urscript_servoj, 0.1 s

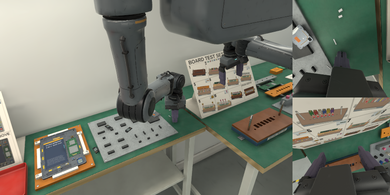R joints -35 10 8 135 3 -100 -1, 238 -351 174, 1 -20 -98, -4 -98 20, 94. L joints 4 0 -50 79 -21 -81 40, 291 -58 6, 0 0 -100, -50 -87 0, 2. Torso joints 597. Base. Camera -362 405 587, 78 -38 -49, -46 -89 -6
servoj([-0.6038, 0.1706, 0.1312, 2.3493, 0.0476, -1.7488, -0.0184]) # right
rq_move(0) # right
servoj([0.0705, 0.0009, -0.8682, 1.3835, -0.3658, -1.4181, 0.7039]) # left
rq_move(250) # left
set_torso([0.597])
set_base([0.000, 0.000, 0.0000])

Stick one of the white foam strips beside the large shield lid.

servoj([0.0713, 0.0011, -0.8698, 1.3806, -0.3648, -1.4157, 0.7042]) # left
rq_move(254) # left
